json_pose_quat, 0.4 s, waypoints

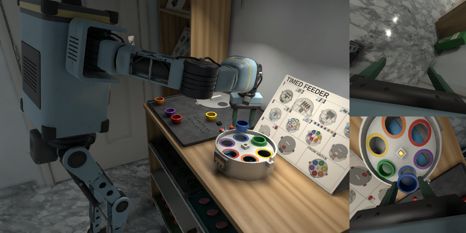R 442 -517 934, -2 0 -100, -76 65 1, 53. L -17 321 458, -62 17 -76, -26 87 41, 110. Base. Camera -340 -1046 1454, 56 68 -47, 77 -64 -1
{"right": {"position": [0.442, -0.517, 0.934], "rotation": [0.007, 0.417, -0.909, -0.005], "gripper": 0.053}, "left": {"position": [-0.017, 0.321, 0.458], "rotation": [0.306, 0.196, -0.918, -0.158], "gripper": 0.110}, "base": [0.000, 0.000, 0.000]}

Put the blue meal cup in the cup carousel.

{"right": {"position": [0.443, -0.520, 0.908], "rotation": [0.008, 0.421, -0.907, 0.002], "gripper": 0.047}}
